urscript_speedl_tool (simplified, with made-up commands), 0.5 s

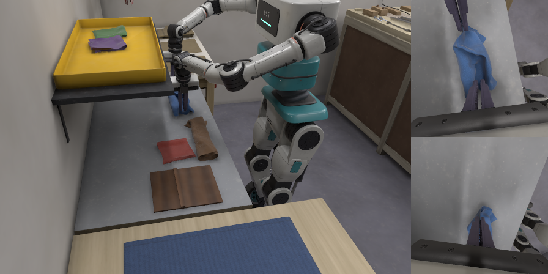R -147 691 1466, -5 98 -19, 98 9 20, 3. L -96 728 1315, -5 97 24, 98 0 20, 8. Base. Camera 756, 1 56 83, 100 -1 0

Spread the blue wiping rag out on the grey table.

right: speedl(in_tool([0.000, 0.000, 0.000, 0.00, 0.00, 0.00]), a=5)
right: rq_move(243)
left: speedl(in_tool([-0.003, -0.001, 0.014, -0.01, 0.00, 0.00]), a=5)
left: rq_move(245)
set_base([0.000, 0.000, 0.000])
